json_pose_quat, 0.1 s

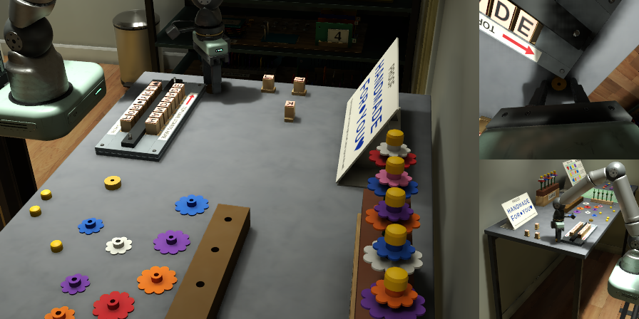R 511 4 20, 0 0 -100, -61 79 0, 45. Base. Camera 927 -1307 668, -22 82 -53, 97 24 -3
{"arm": {"position": [0.511, 0.004, 0.020], "rotation": [0.000, 0.324, -0.946, 0.000], "gripper": 0.045}, "base": [0.000, 0.000, 0.000]}

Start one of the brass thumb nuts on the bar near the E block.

{"arm": {"position": [0.511, 0.004, 0.014], "gripper": 0.005}}
